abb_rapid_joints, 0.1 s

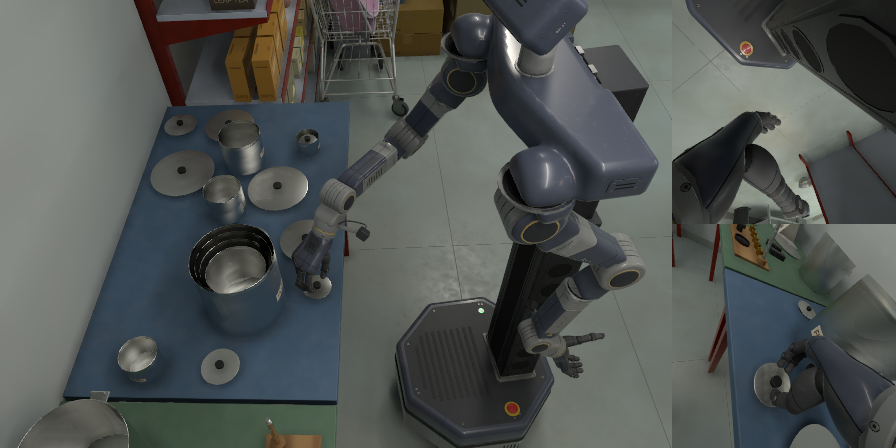R joints 30 29 -74 86 27 -55 2, 480 11 857, 3 3 -100, 73 68 4, 34, tips 15 23 124, 24 72 125, 6 71 125, -10 40 66, -21 39 59. L joints 0 -42 0 59 0 -59 0, -210 194 645, -98 -1 -19, -19 0 98, 96, tips 15 21 118, 21 -115 119, 4 -115 120, -13 -116 117, -28 -113 96. Torso joints 665. Base. Camera 437 828 2051, -2 -64 -77, -99 11 -7
T_ROB_R: MoveAbsJ [29.7,29.5,-74.3,85.7,27.1,-54.8,2.2], vmax, fine, tool0;
T_ROB_R: g_MoveTo 34.2;
T_ROB_R: Set_thumb [15.2,22.6,124.4];
T_ROB_R: Set_index [23.9,72.3,125.0];
T_ROB_R: Set_middle [6.3,71.2,125.3];
T_ROB_R: Set_ring [-10.0,40.0,65.7];
T_ROB_R: Set_little [-21.1,39.4,59.5];
T_ROB_L: MoveAbsJ [0.3,-42.3,0.0,59.5,0.0,-59.2,0.0], vmax, fine, tool0;
T_ROB_L: g_MoveTo 96.0;
T_ROB_L: Set_thumb [14.9,21.2,118.1];
T_ROB_L: Set_index [20.9,-114.9,119.4];
T_ROB_L: Set_middle [4.0,-114.9,120.0];
T_ROB_L: Set_ring [-12.6,-115.5,116.7];
T_ROB_L: Set_little [-28.0,-112.7,96.2];
Set_torso [665.5];
Set_base [0.0,0.0,0.0];

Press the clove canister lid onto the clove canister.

T_ROB_R: MoveAbsJ [29.8,28.7,-74.6,84.1,26.7,-53.0,1.5], vmax, fine, tool0;
T_ROB_R: g_MoveTo 26.3;
T_ROB_R: Set_thumb [15.2,26.1,124.4];
T_ROB_R: Set_index [23.9,68.2,125.0];
T_ROB_R: Set_middle [6.3,66.1,125.3];
T_ROB_R: Set_ring [-10.0,39.9,65.7];
T_ROB_R: Set_little [-20.8,39.5,59.5];
T_ROB_L: Set_thumb [14.9,21.4,118.0];
T_ROB_L: Set_middle [4.0,-115.6,120.8];
T_ROB_L: Set_ring [-12.6,-115.2,116.5];
Set_base [0.3,0.0,0.0];
